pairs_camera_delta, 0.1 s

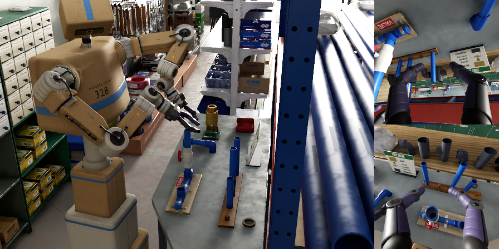R 39 9 1820, 82 52 26, 3 42 -91, 50, tips 0 -33 146, 0 33 146. L 31 6 2023, 56 82 9, 45 -40 80, 52, tips 0 35 146, 0 -34 146. Base. Camera 1899, -1 -91 -41

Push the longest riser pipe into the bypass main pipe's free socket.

R: position x=+50 y=+29 z=-21 rotation rx=-0.5 ry=+0.0 rz=-1.1 grip=+1 thumb thumb_x=+0 thumb_y=+0 thumb_z=+0 index index_x=+0 index_y=+0 index_z=+0 | L: position x=+0 y=+0 z=+0 rotation rx=+0.1 ry=+0.0 rz=+0.0 grip=+1 thumb thumb_x=+0 thumb_y=+0 thumb_z=+0 index index_x=+0 index_y=-1 index_z=+0
